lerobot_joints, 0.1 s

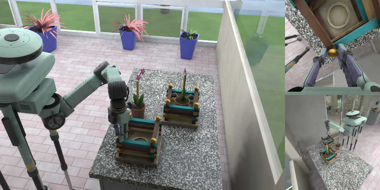R joints -41 119 66 98 56 106 -125, 627 -132 158, 0 0 -100, 82 -57 0, 31. Torso joints 611. Base. Camera 854 -908 967, -13 80 -59, 99 16 0
{"j1.pos": -40.6, "j2.pos": 119.4, "j3.pos": 66.0, "j4.pos": 98.4, "j5.pos": 55.9, "j6.pos": 106.5, "j7.pos": -124.6, "grip.pos": 26, "t1.pos": 610.8, "forward.pos": 0.0, "left.pos": 0.0, "turn_left.pos": 0.0}

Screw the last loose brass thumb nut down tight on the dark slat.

{"j1.pos": -41.5, "j2.pos": 121.6, "j3.pos": 67.3, "j4.pos": 98.1, "j5.pos": 54.2, "j6.pos": 104.7, "j7.pos": -151.3, "grip.pos": 26, "t1.pos": 609.7, "forward.pos": 0.1, "left.pos": 0.2, "turn_left.pos": 0.0}
